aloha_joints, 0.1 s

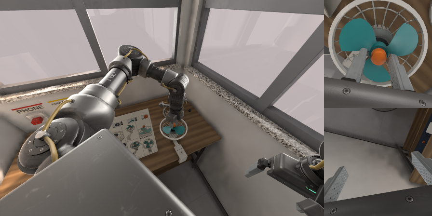R joints 127 23 -107 139 -63 21 -153, 355 -153 336, 0 0 -100, 0 100 0, 110. L joints 97 36 -113 112 -70 -1 76, 478 259 161, 0 0 -100, 100 3 0, 38. Torso joints 810. Base. Head 40 45. Camera 113 52 709, 55 45 -70, 64 -77 0
[1.701, 0.632, -1.976, 1.950, -1.230, -0.023, 1.319, 0.34, 2.215, 0.398, -1.864, 2.434, -1.097, 0.360, -2.676, 1.00, 0.810, 0.000, 0.000, 0.000, 0.691, 0.780]

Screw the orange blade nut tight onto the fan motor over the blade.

[1.679, 0.637, -1.946, 1.945, -1.253, -0.029, 1.827, 0.34, 2.213, 0.397, -1.865, 2.434, -1.097, 0.357, -2.675, 1.00, 0.811, 0.000, 0.000, 0.000, 0.690, 0.780]
